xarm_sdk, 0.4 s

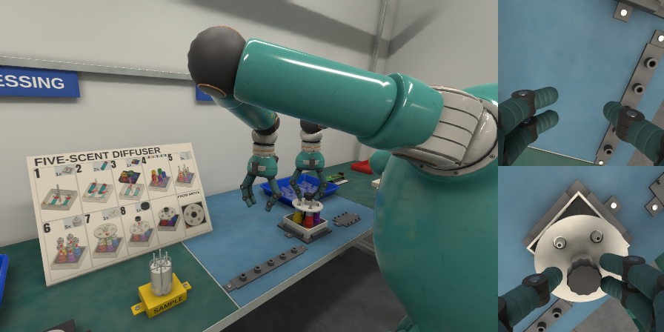R 357 56 128, -4 -4 -100, -67 -74 6, 32, tips 0 -25 146, 12 24 146, -12 25 147. L 384 240 131, 0 0 -100, -96 -27 0, 39, tips 0 29 145, 12 -28 146, -12 -28 146. Base. Camera -100 679 436, 75 -60 -28, -62 -79 5
right.set_servo_cartesian([357.1, 56.2, 127.7, 176.6, -0.1, -42.0])
right.set_gripper_position(218)
right.move_thumb(0.0, -25.2, 145.8)
right.move_index(11.5, 24.2, 146.4)
right.move_middle(-11.5, 24.5, 146.8)
left.set_servo_cartesian([383.5, 240.4, 131.2, -179.8, -0.3, -74.4])
left.set_gripper_position(264)
left.move_thumb(0.0, 28.5, 145.1)
left.move_index(11.5, -27.9, 146.3)
left.move_middle(-11.5, -27.5, 146.4)
base.move(0.0, 0.0, 0.0)

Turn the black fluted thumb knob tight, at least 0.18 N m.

right.set_servo_cartesian([355.1, 57.0, 127.8, 177.1, -0.1, 9.0])
right.set_gripper_position(217)
right.move_thumb(0.0, -25.1, 145.8)
right.move_index(11.5, 23.6, 146.2)
right.move_middle(-11.5, 24.0, 146.7)
left.set_servo_cartesian([383.5, 240.6, 131.2, -179.8, -0.3, -74.4])
left.set_gripper_position(263)
left.move_thumb(0.0, 28.6, 145.1)
left.move_index(11.5, -27.5, 146.2)
left.move_middle(-11.5, -27.6, 146.3)
base.move(-0.1, 0.2, 0.0)
